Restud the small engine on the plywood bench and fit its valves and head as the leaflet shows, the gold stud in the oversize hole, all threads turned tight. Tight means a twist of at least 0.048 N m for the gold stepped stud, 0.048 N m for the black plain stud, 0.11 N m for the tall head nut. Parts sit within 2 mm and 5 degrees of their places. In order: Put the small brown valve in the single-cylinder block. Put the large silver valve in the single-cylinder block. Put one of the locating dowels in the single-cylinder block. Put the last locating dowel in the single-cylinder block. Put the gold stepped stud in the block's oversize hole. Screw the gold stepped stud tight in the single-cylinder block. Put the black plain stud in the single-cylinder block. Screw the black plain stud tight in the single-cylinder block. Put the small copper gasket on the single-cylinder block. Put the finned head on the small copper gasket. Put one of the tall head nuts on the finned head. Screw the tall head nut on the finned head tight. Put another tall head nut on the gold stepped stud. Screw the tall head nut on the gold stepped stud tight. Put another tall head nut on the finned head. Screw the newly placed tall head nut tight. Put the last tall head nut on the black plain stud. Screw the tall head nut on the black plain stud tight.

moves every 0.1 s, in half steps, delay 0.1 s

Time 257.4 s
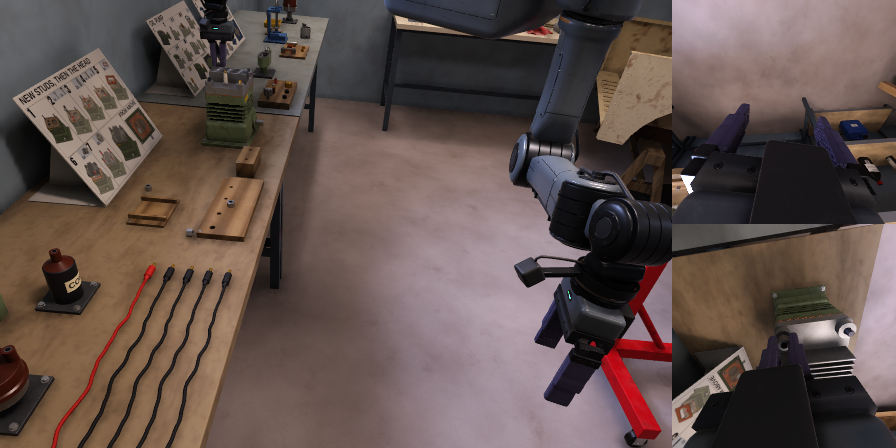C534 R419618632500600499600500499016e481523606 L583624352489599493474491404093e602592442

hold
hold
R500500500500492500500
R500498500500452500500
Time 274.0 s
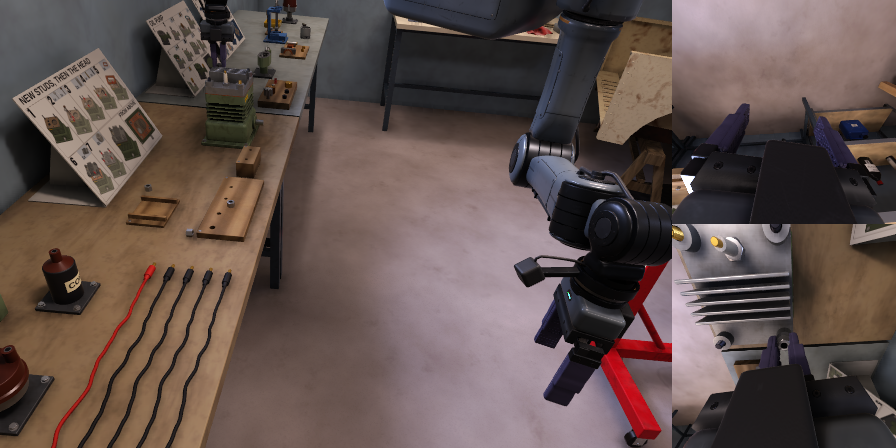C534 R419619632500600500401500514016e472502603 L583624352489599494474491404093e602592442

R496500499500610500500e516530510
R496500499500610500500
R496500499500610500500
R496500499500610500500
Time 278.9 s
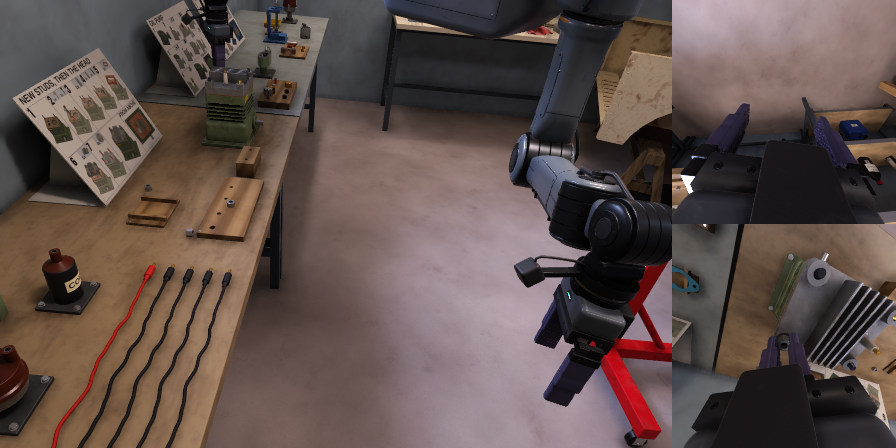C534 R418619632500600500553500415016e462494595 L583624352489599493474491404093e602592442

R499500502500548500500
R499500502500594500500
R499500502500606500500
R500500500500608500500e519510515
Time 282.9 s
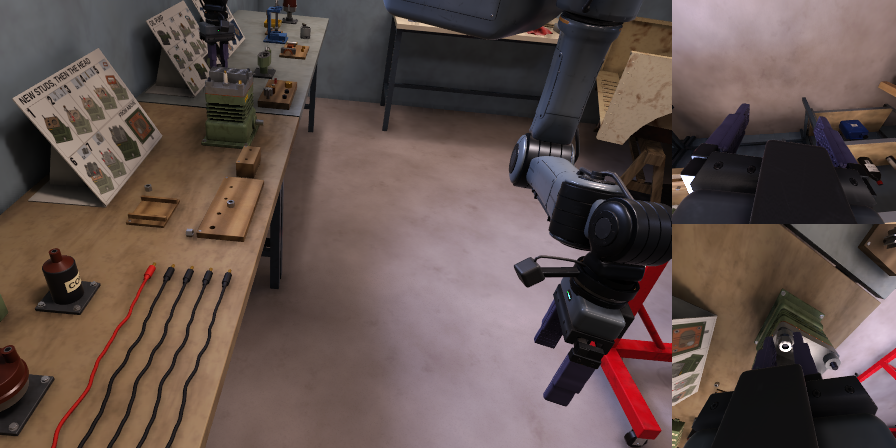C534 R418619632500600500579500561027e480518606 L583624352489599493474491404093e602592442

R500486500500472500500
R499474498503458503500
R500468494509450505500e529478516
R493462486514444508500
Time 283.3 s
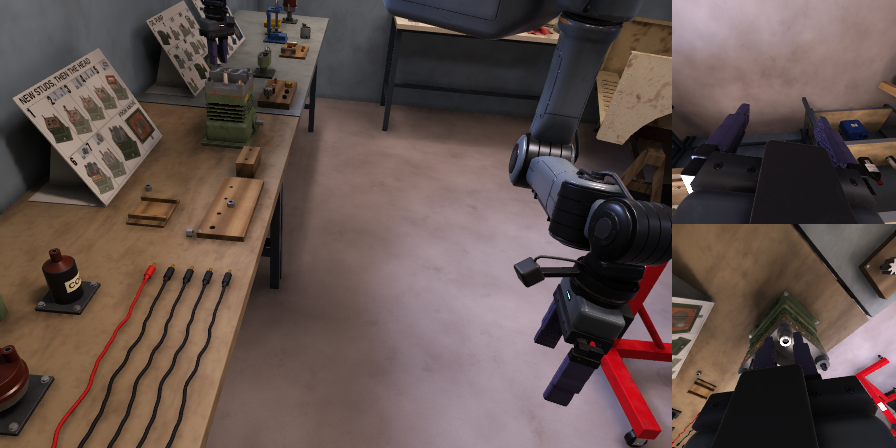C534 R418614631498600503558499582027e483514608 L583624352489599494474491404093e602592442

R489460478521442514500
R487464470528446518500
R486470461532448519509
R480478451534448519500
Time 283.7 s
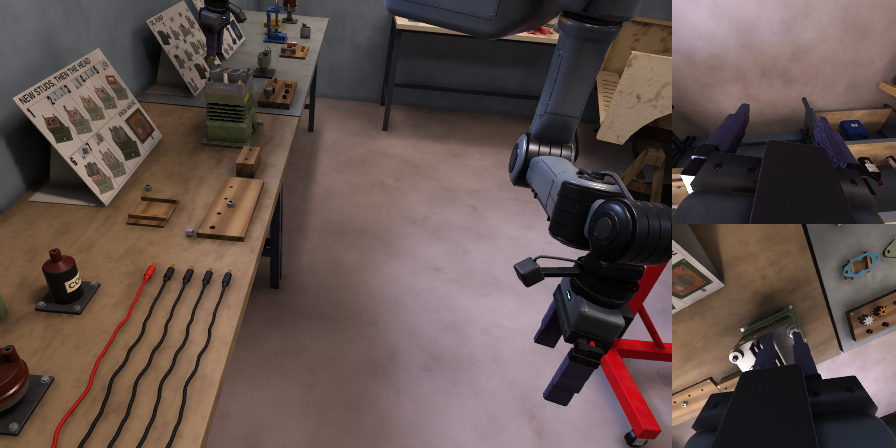C534 R415606625481596519519484597027e495507612 L583624352489599494474491404093e602592442

R478488444537446518500e527486507
R480498435536442512500e507490504
R478504426535440507500
R475514417533436500500
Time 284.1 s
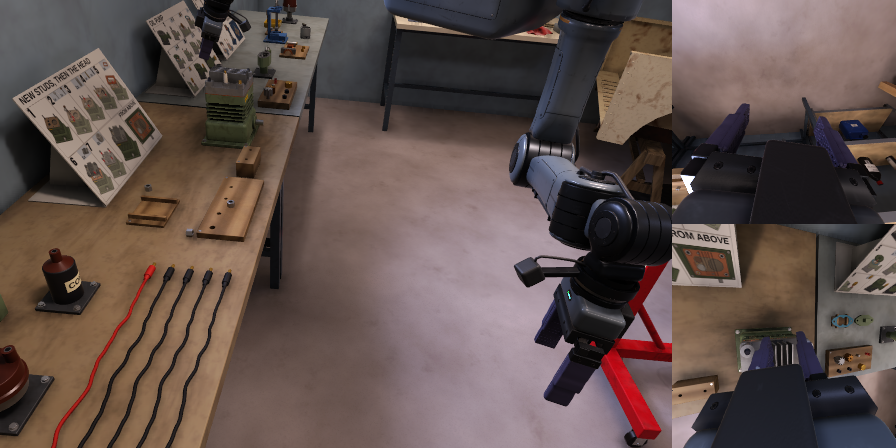C534 R410605610460586532480458588036e497504612 L583624352489599493474491404093e602592442

R475522408533432494500
R474530402532428488500
R475536398529426483500e428502475
R474540396529426483500e421510469
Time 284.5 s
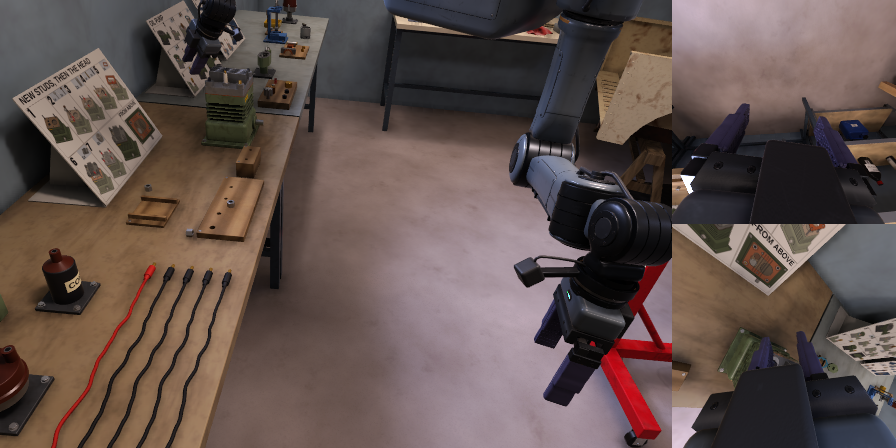C534 R404611589450582527435444551036e482502608 L583624352489599493474491404093e602592442

R476546396529428485500e417514461
R476550396528428487500
R475552398530426487500
R477554401530428489500
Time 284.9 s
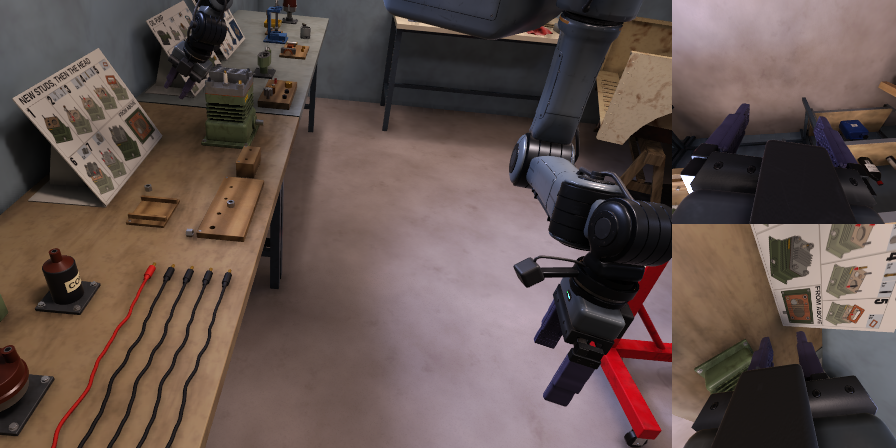C534 R399622565447583517415447494036e464506597 L583624352489599493474491404093e602592442

R476556403530430489500
R478556405528430487500
R480556410525432484500
R485558417523434477500
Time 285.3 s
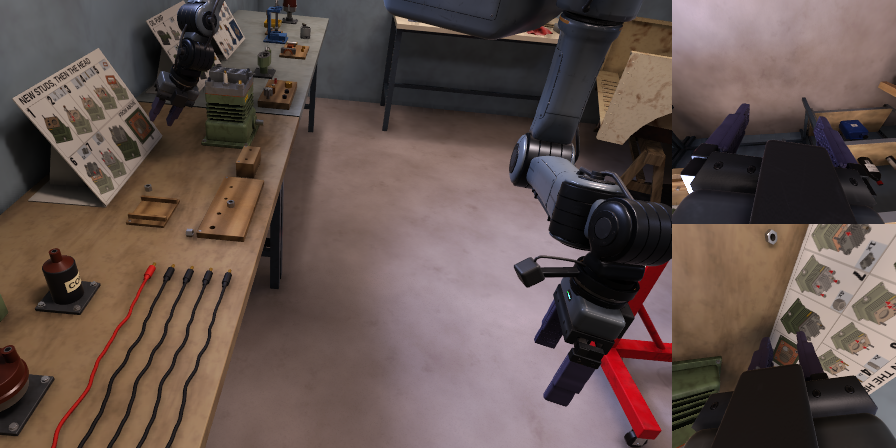C534 R394635544449586507429462440036e449514583 L583624352489599493474491404093e602592442

R489556425520438470500
R491552433516442465500e456528424
R493550442514444462500e458526416
R494548451512446464500e463532414
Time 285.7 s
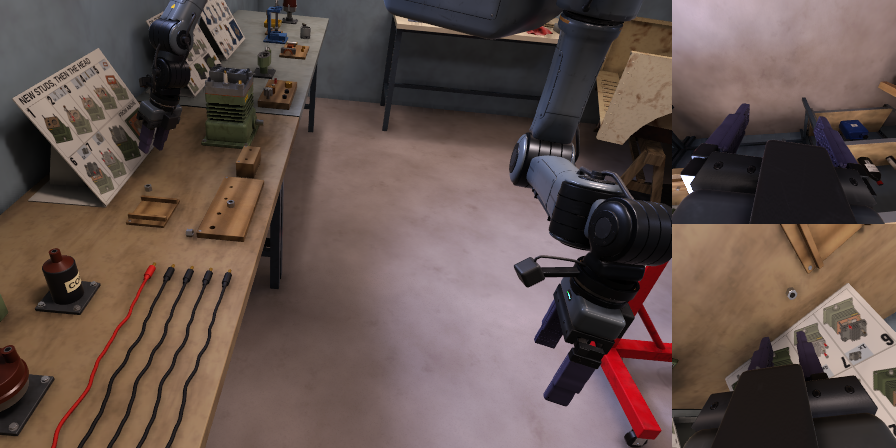C534 R392647529471596500459487410036e439521566 L582624352489599493474491404093e602592442

R498550460510450463500e470536409
R498544470506458469500
R498538477505468474500
R501530488503478482500
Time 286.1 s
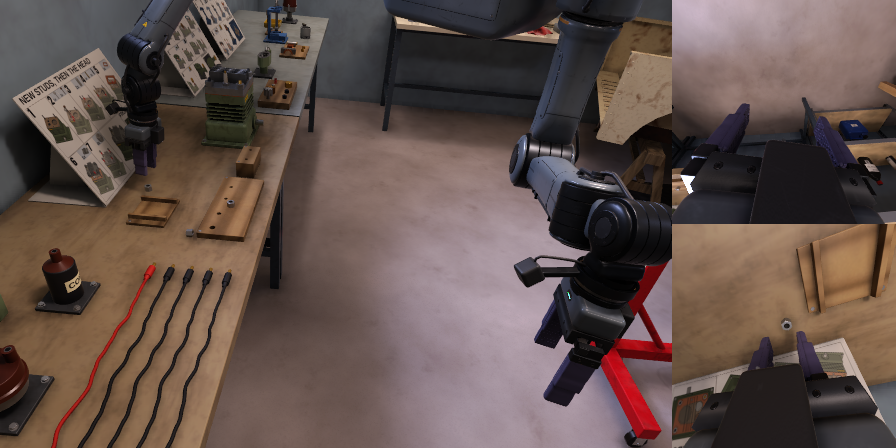C534 R391658522496600500489499401036e434529547 L582624352489599493474491404093e602592442

R502520494500488492500
R500510500501496498500
hold
R498500499500500500500
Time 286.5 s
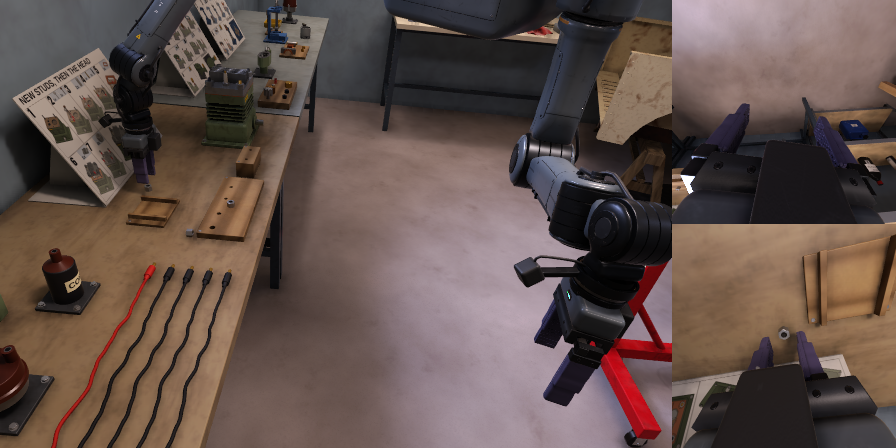C534 R391660521500600500495500400036e434532543 L583624352489599493474491404093e602592442

hold
hold
R502510501500500500491
R502522501
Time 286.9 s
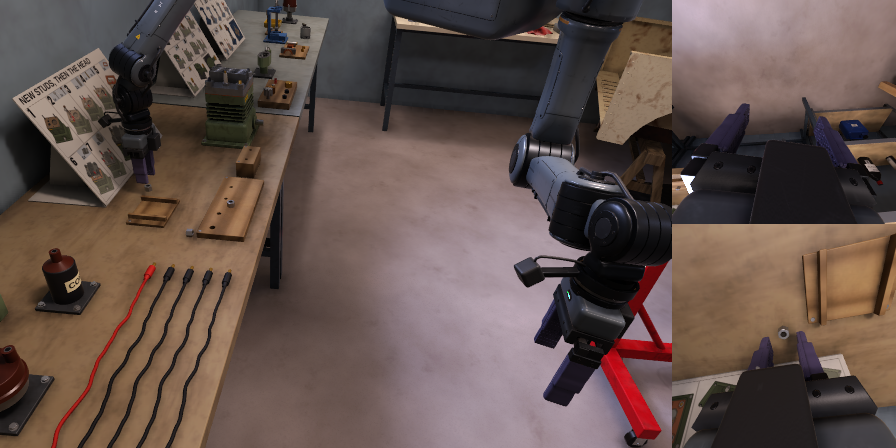C534 R391661521500600500495500400036e434533542 L582624352489599494474491404093e602592442

R500530500
R501532498
R500524500
R500514500
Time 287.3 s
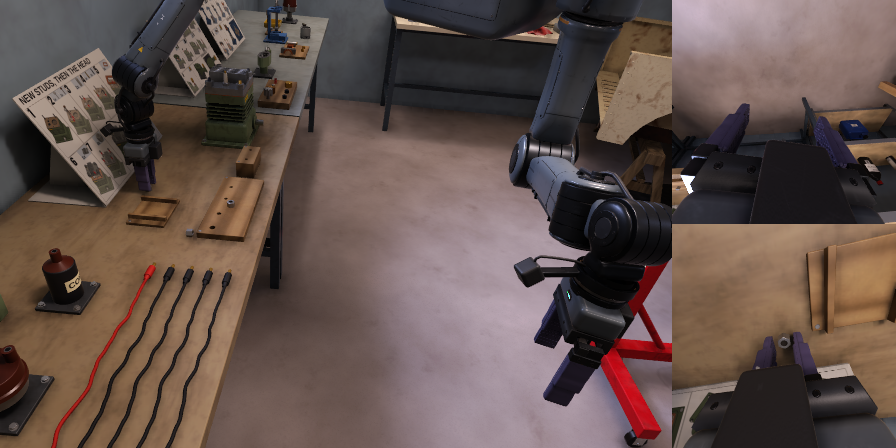C534 R391668521500600500495500400027e436538538 L583624352489599493474491404093e602592442

hold
hold
R498500499500500500473
hold
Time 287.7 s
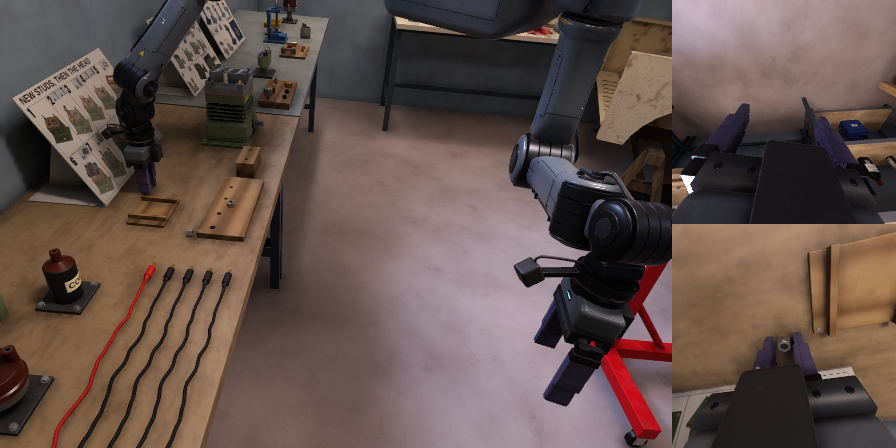C534 R391668521500600500495500400027e436539538 L583624352489599493474491404093e602592442

hold
hold
hold
hold
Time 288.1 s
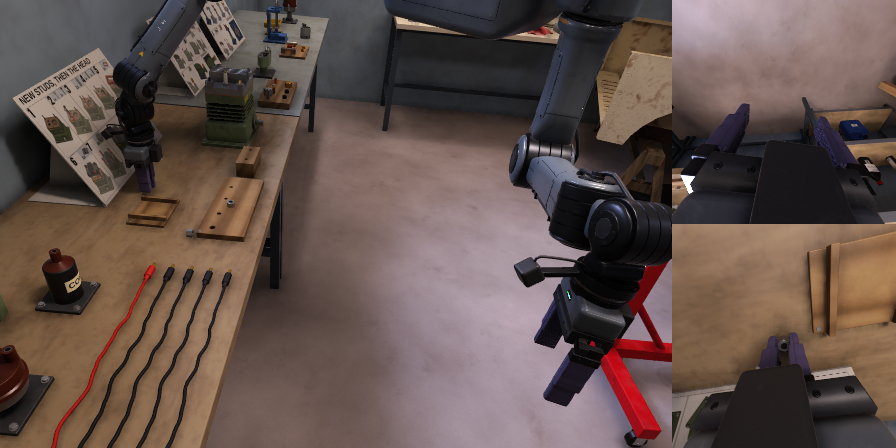C534 R391668521500600500495500400016e436539538 L583624352489599493474491404093e602592442

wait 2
R500492500
R501482502
R502470509500500506500
R504458516501500513500
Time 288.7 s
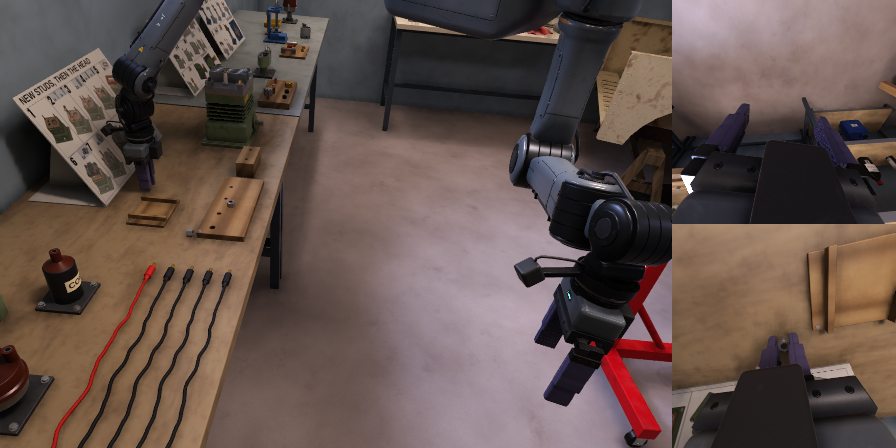C534 R391665522498600500495500400016e435535542 L582624352489599493474491404093e602592442

R509442529501498519500
R515432543501496527500
R524428558504490532500
R530426568508484533500
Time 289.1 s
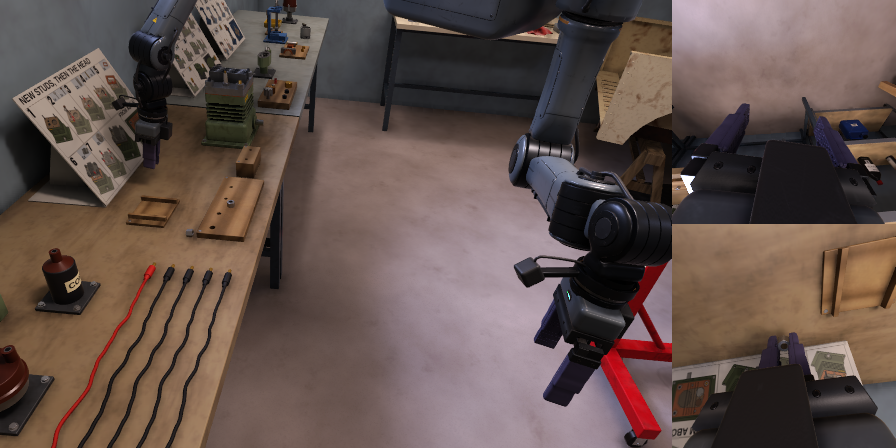C534 R395650531478597501499501400016e438521564 L582624352488599494474491404093e602592442

R537426572514474526500
R543428573520464518500
R544432576523458508500
R547436579527452501500
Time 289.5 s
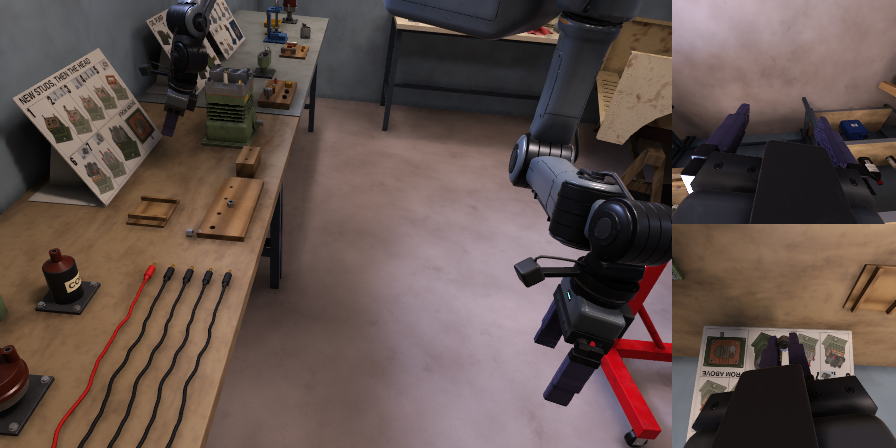C534 R404633547463593506523516404016e453511588 L583624352489599494474491404093e602592442

R549438581531448494500
R551440582532446490500
R553444582532444488500
R556446585531442485500
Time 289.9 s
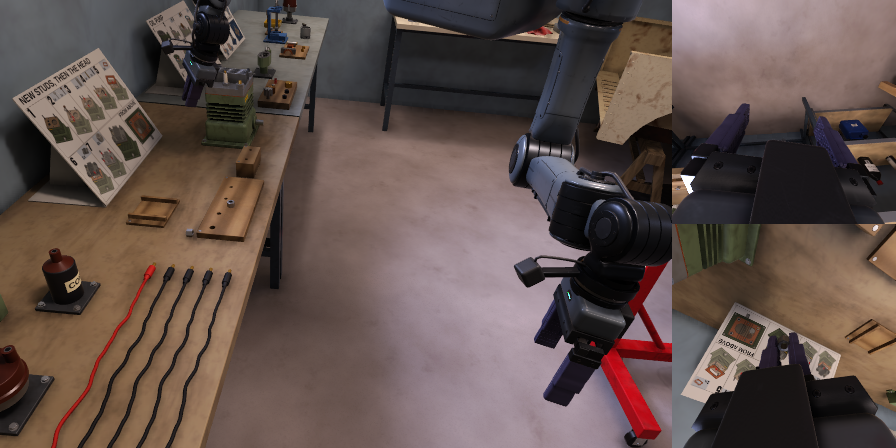C534 R415619565464592513560533427016e471503602 L583624352489599494474491404093e602592442

R556450585527442482500
R556456585524442479500e574446526
R557468583517444474500e566450517
R556478579508450469500e550452507
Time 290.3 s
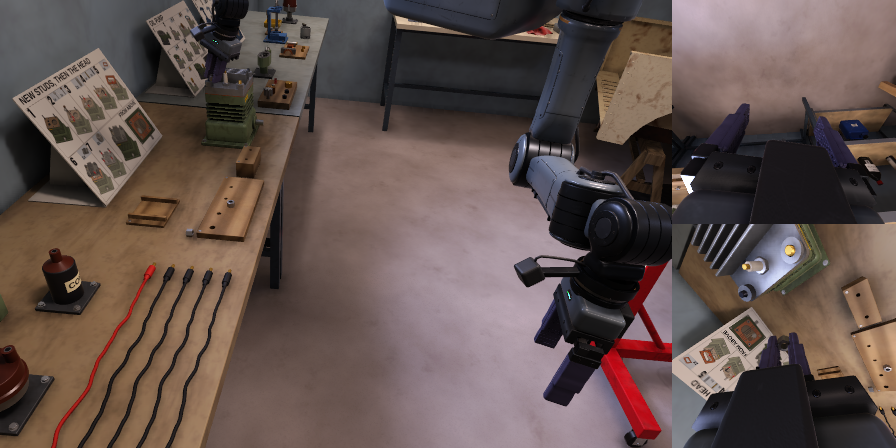C534 R428610583473595515589531468016e488491608 L583624352489599494474491404093e602592442

R551494572497460466500e531466502
R545508564488472466500e509482498
R535520549485482471500e494498498
R524526533487492480500e486510498
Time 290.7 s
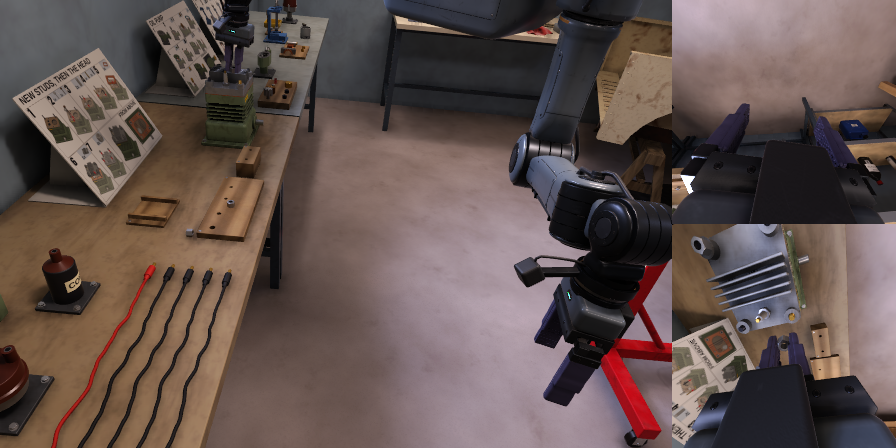C534 R438611598494600504599507489016e491486608 L583624352489599494474491404093e602592442

R514526518491498487500e482510497
R506520508
R501510502
R499502502500500500500
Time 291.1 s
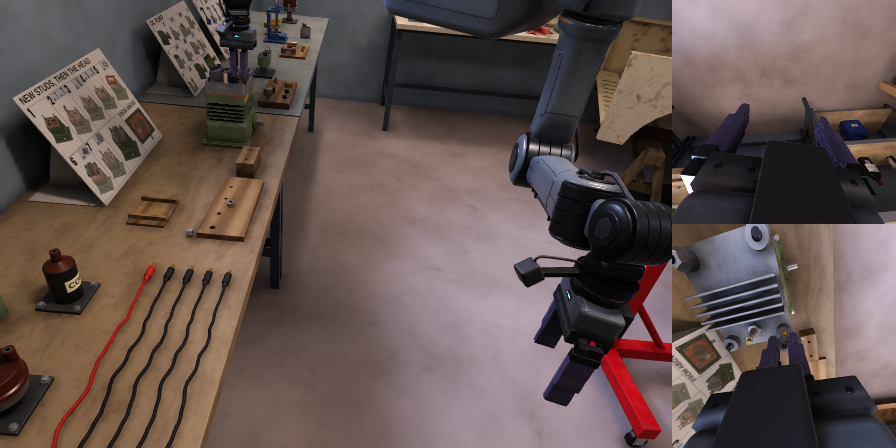C534 R440615600500600500599500490016e488488608 L583624352489599493474491404093e602592442

hold
hold
hold
R501504498
R501506498
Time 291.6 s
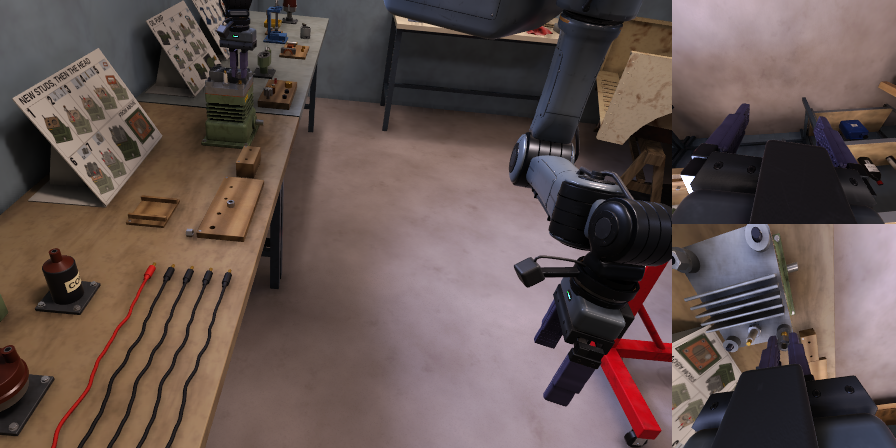C534 R440615600500600500599500490016e488488608 L583624352489599494474491404093e602592442

R500508500
R500510500
R498510499
R498510499
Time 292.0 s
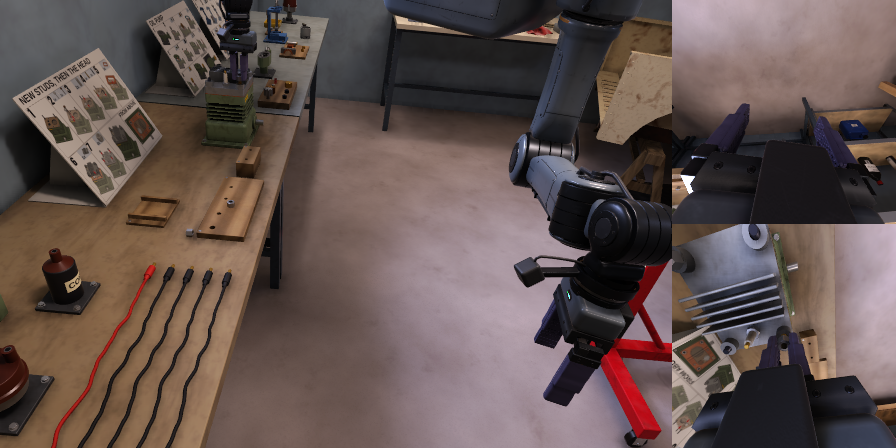C534 R440617600500600500599500490016e487489608 L583624352489599493474491404093e602592442

hold
R500500500
hold
hold
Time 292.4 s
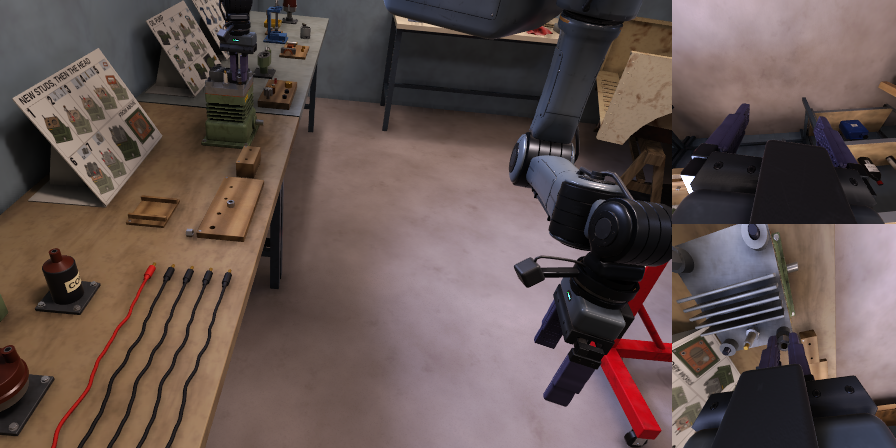C534 R440617600500600500599500490016e487489608 L583624352489599494474491404093e602592442

hold
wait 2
R498500499500548500500
R498500499500596500500e520524511
R498500499500612500500
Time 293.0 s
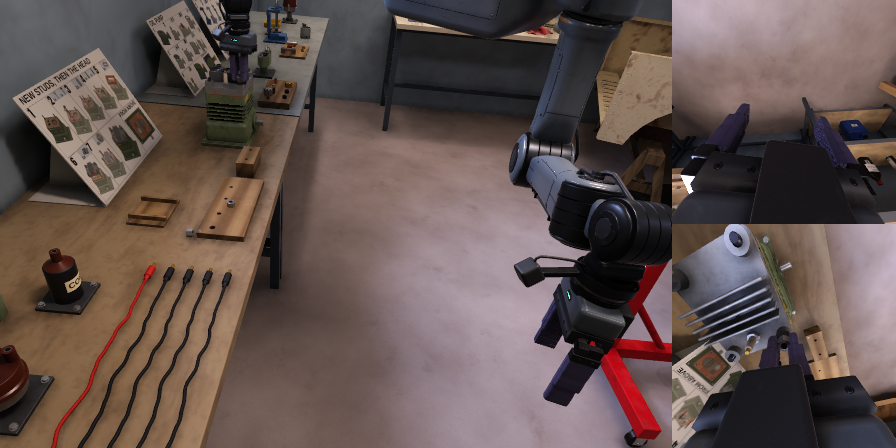C534 R440617600500600500589500455016e489492609 L583624352489599493474491404093e602592442

R498500499500612500500e524530512
R498500499499612502500
R498500499499614502500e523528508
R498500499500612500500e523532508
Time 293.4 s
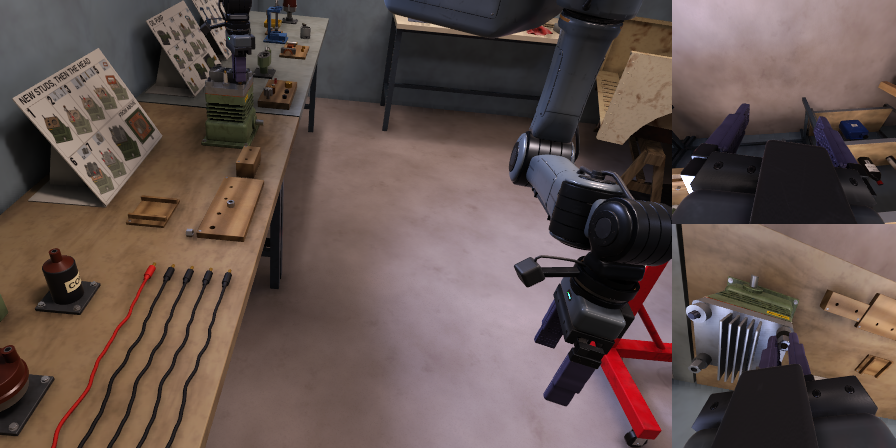C534 R440618600500600500522500403016e494498611 L583624352489599493474491404093e602592442

R498500499500612500500
R498500499499612502500e525530509
R500500500499614502500
R500500500500614500500e524536504
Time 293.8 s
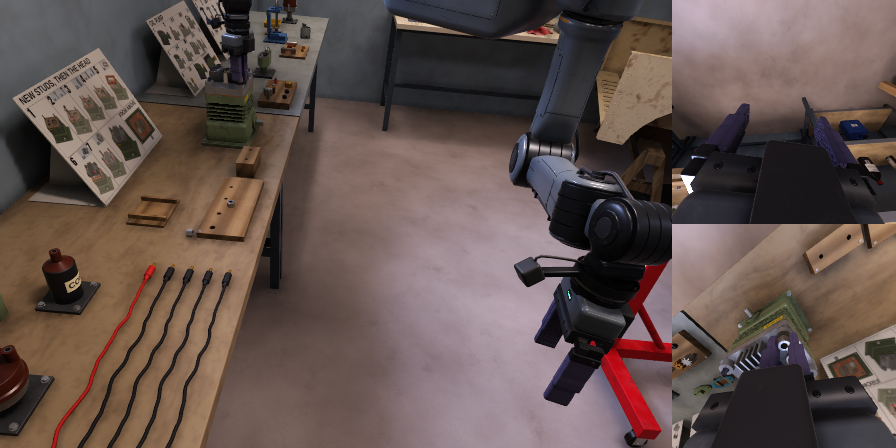C534 R440618600500600500439500420016e498505613 L583624352489599494474491404093e602591442

R498500499500612500500
R498500499499612502500e522538502
R500500500500612500500
R500500500500614500500
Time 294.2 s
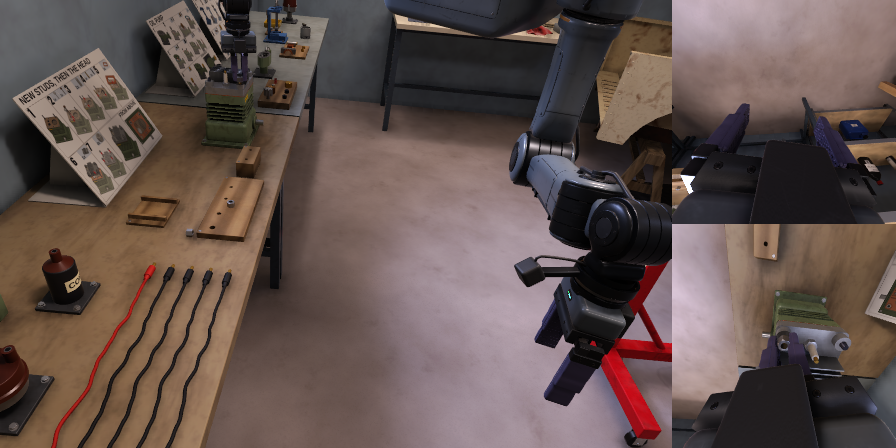C534 R440618601500600500400500495016e503513613 L583624352489599494474491404093e602591442

R500500500500614500500e508516500
R498500499500612500500
R498500499500612500500e502500501
R498500499500612500500e496490501
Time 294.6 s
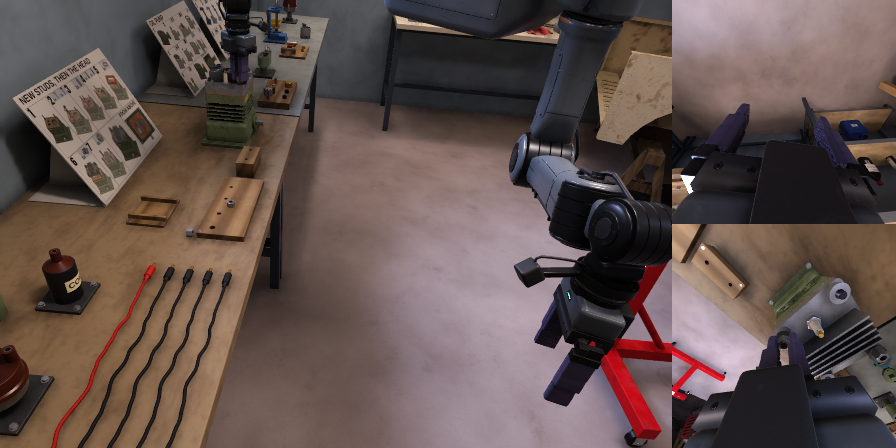C534 R440618601500600500432500574016e504515613 L583624352489599493474491404093e602592442

R498500499500612500500e500498500
R498500499500614500500e500500500
R498500499500614500500e500502500
R498500499500612500500e500498500
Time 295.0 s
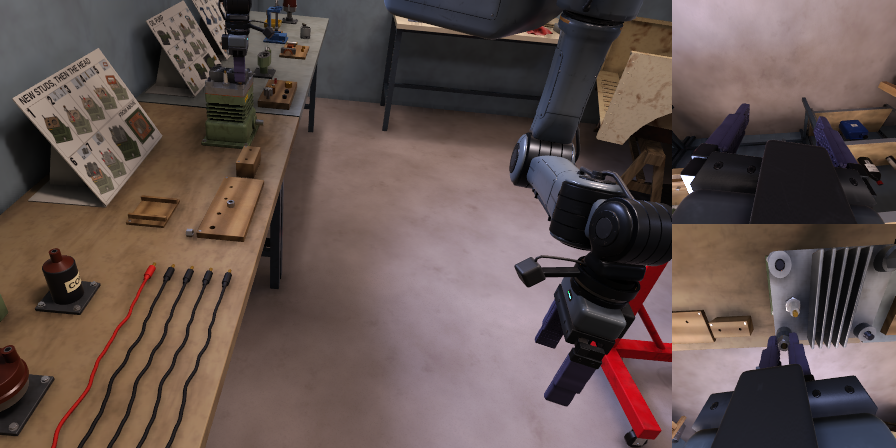C534 R440618600500600500513500599016e504515613 L583624352489599494474491404093e602592442

R498500499500614500500
R498500499500614500500
R498500499500604500510
R498500499500564500500
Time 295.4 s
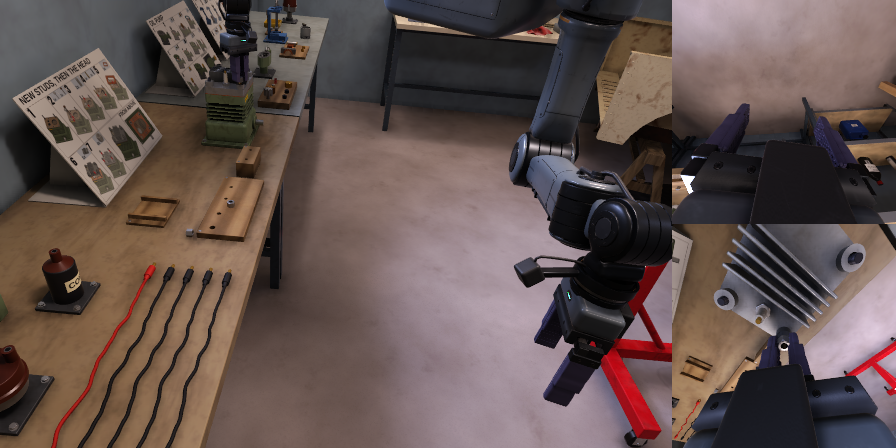C534 R440618600500600500583500556016e505519613 L583624352489599494474491404093e602591442

hold
hold
R500500500500500500500
hold
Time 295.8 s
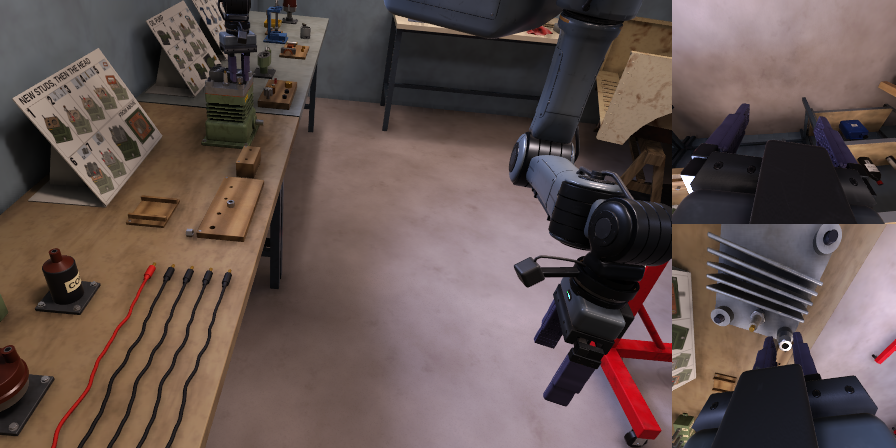C534 R440618600500600500588500547026e505519613 L582624352489599493474491404093e602591442

R500500500500492500500
R500500500500452500500
R499500502500408500500e487470503
R499500502500390500500
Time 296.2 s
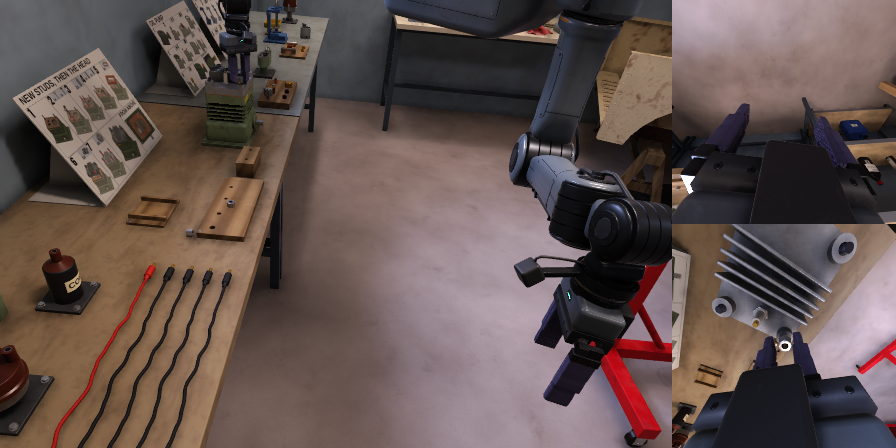C534 R440618600500600500565500576026e504516613 L583624352489599493474491404093e602592442

R500500500500388500500e487468501
R501500498500388500500
R500500500500388500500e484468498
R499498502500388500500
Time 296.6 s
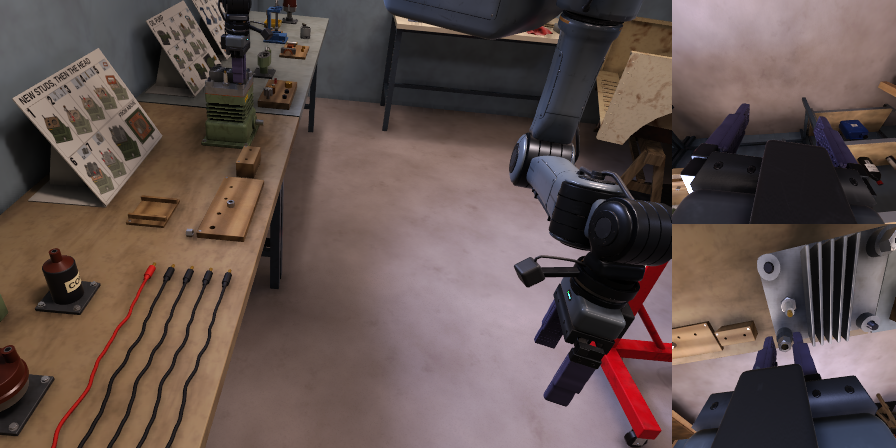C534 R440618600500600500484500599026e500508613 L583624352489599494474491404093e602592442

R500500500500388500500
R498500499500388500500e479470494
R498500499500388500500
R500500500500388500500
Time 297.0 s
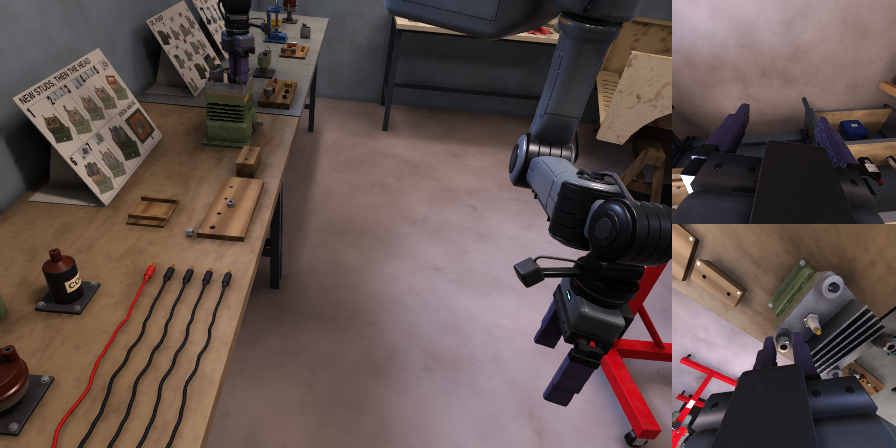C534 R440618600500600500414500551026e495501612 L583624352489599494474491404093e602592442

R500498500500386500500e481470493
R500500500500388500500
R500500500500388500500
R500500500500388500500e482476491
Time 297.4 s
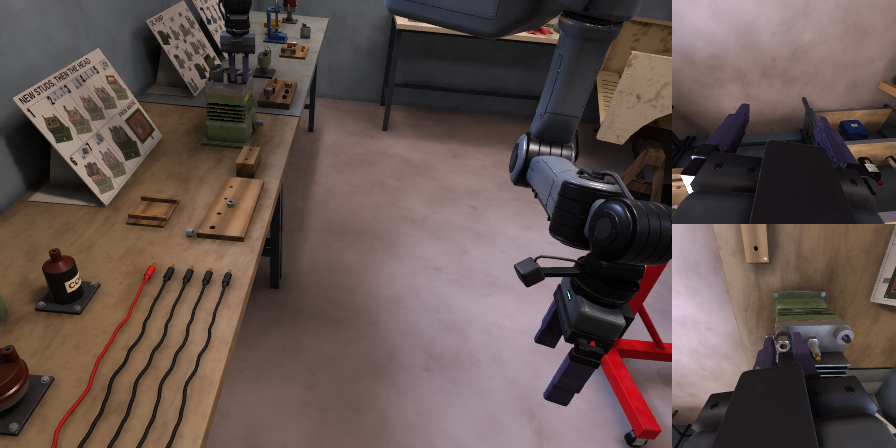C534 R440618600500600500406500467026e490494610 L583624352489599494474491404093e602592442

R500500500500388500500
R502500501500388500500
R500500500500388500500e480478489
R500500500500388500500
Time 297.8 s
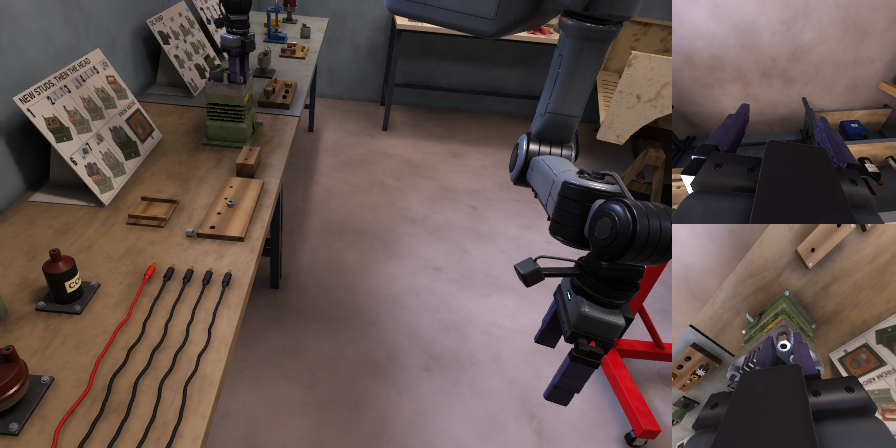C534 R440618600500600500465500406026e485489607 L582624352489599494474491404093e602592442

R500500500500388500500
R500500500500388500500e479482486
R500500500500388500500
R500500500500388500500
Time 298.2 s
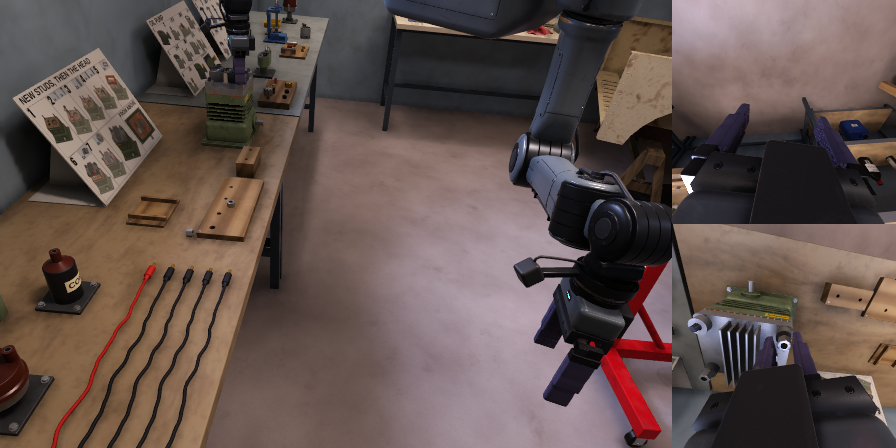C534 R440618600500600500549500413026e480484604 L583624352489599494474491404093e602592442

R500500500500394500474e477484484
R500500500498436499500
R502500501500480500500
hold
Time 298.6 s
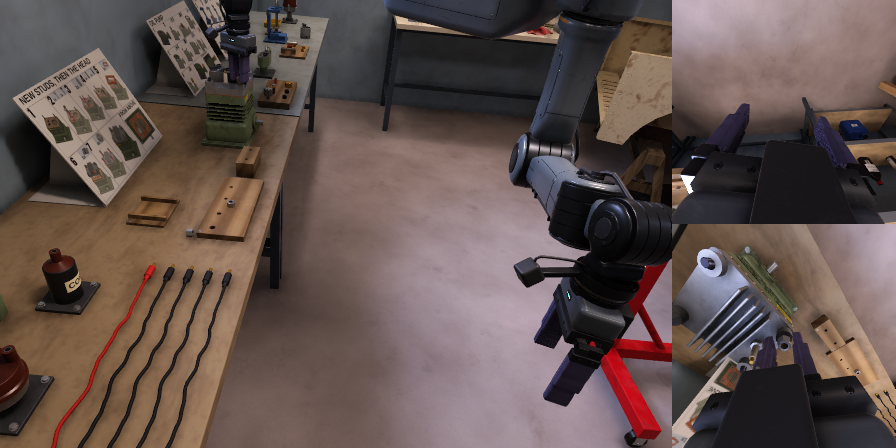C534 R440618600500600500585500447024e477482601 L583624352489599494474491404093e602592442

R500498500500500500500
hold
hold
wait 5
R498498499500548500500
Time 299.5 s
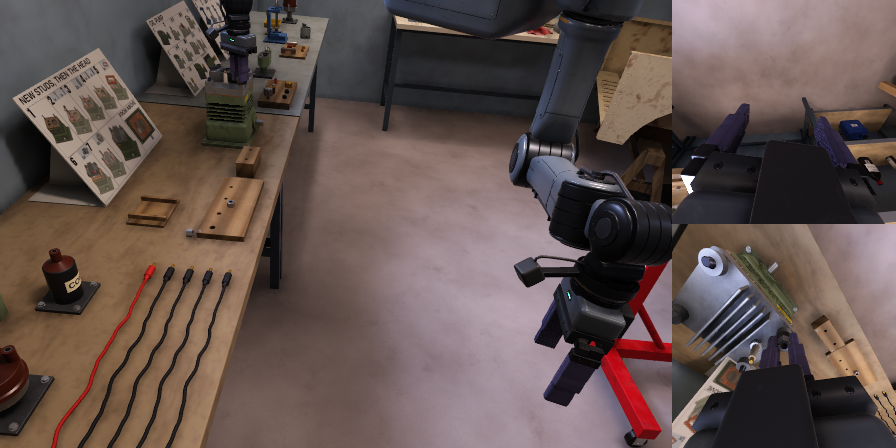C534 R440618600500600500585500447016e477482601 L583624352489599493474491404093e602592442

R498498499500596500500e523514516
R500498500500610500500
R500498500500610500500
R500498500500610500500e525516515
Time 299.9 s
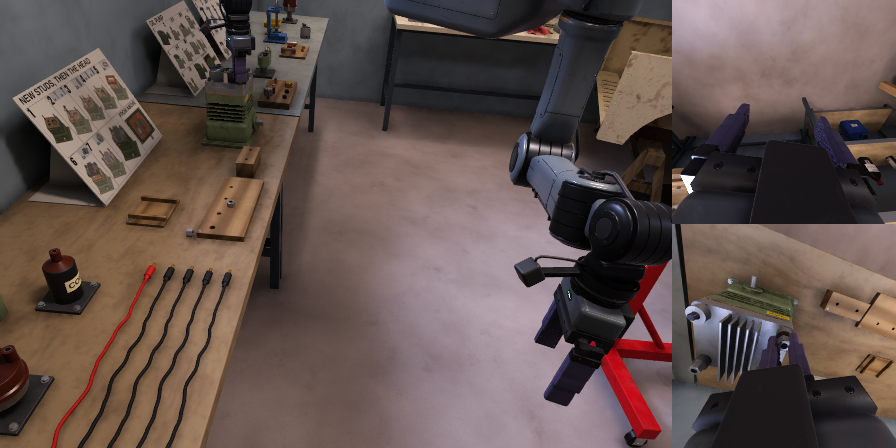C534 R440618600500600500522500402016e481485604 L583624352489599494474491404093e602591442

R500498500500610500500
R500498500500610500500e527520515
R499498498500612500500
R499498498500612500500e529524516
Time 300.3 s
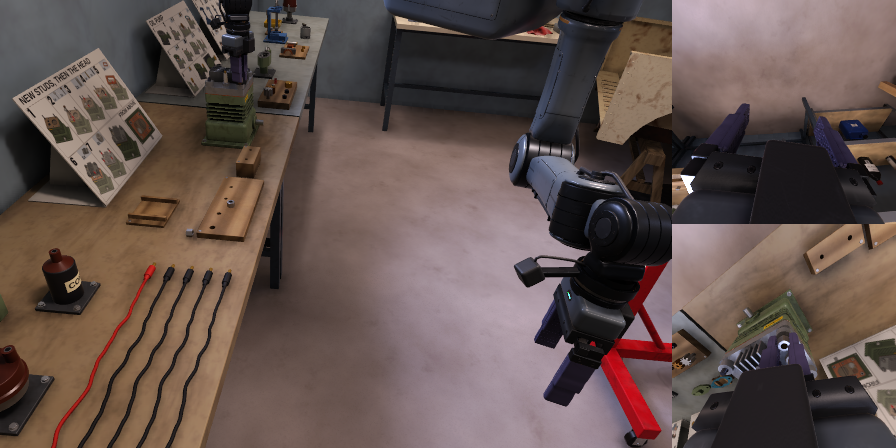C534 R440618600500600501440501420016e486490608 L583624352489599493474491404093e602592442

R499498498499610502500
R499498498500610500500
R499498498498612499500e522526510
R499498498499612502500
